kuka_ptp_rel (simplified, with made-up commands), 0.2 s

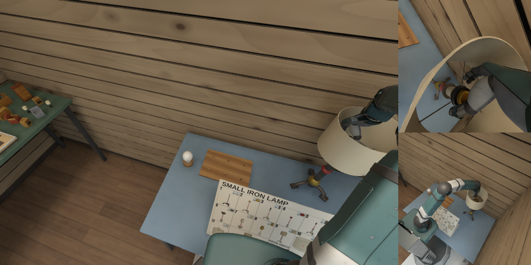R joints 21 34 86 45 -37, 594 -209 1108, -37 -25 -90, 89 18 -42, 75, tips 15 2 124, 23 93 125, 6 91 125. Torso joints 742. Base. Camera 13 196 1693, 60 20 -78, 32 -95 0

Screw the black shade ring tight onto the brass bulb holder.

PTP_REL {A1 0.37, A2 -0.47, A3 0.76, A4 -1.47, A5 4.00}
GRIP(61.6)
SET_thumb({thumb_x 0.5, thumb_y 10.3, thumb_z 1.0})
SET_index({index_x -0.1, index_y -2.8, index_z 0.3})
SET_middle({middle_x 0.0, middle_y -3.0, middle_z 0.0})
